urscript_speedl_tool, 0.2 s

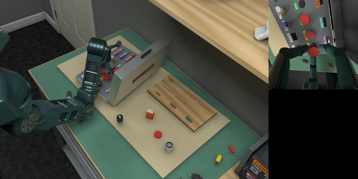R -131 890 917, 0 99 15, 4 15 -99, 28, tips 0 -21 152, 19 11 152, -20 12 152. Base. Camera 1900, 1 75 67, 100 -1 0

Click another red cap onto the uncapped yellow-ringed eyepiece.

speedl(in_tool([-0.079, 0.031, 0.167, -0.44, -0.02, 0.10]), a=5)
rq_move(233)
set_thumb([0.000, 0.000, 0.000])
set_index([0.000, 0.000, 0.000])
set_middle([0.000, 0.000, 0.000])
set_base([0.000, 0.000, 0.00])
